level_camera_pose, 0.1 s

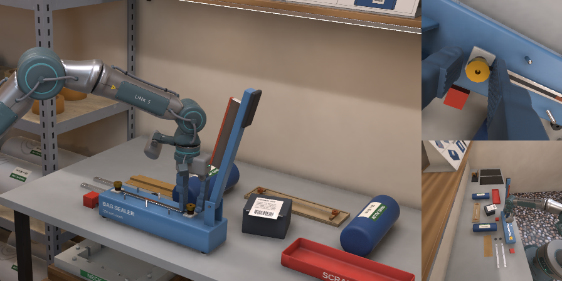R -33 758 1569, -1 100 0, -92 0 39, 32. Base. Camera 854, 1 34 94, 100 -4 0
R492690642499600500408500539032 B500500500

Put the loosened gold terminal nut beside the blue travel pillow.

R493690644500600500439500579032
